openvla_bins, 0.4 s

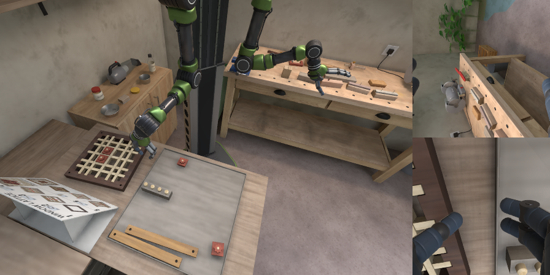R -302 82 971, 1 67 74, 96 20 -20, 39, tips 0 -28 145, 12 28 146, -12 28 146. L 689 -288 1042, 85 50 16, -43 50 75, 126, tips 0 75 145, 12 -74 147, -12 -74 147. Base. Camera 882, 4 -66 -75

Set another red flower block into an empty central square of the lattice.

204 130 131 128 133 131 79 128 128 128 128 128 128 128 128 128 128 128 128 128 128 128 255 128 128 128 128 128 128 128 128 128 128 128 128
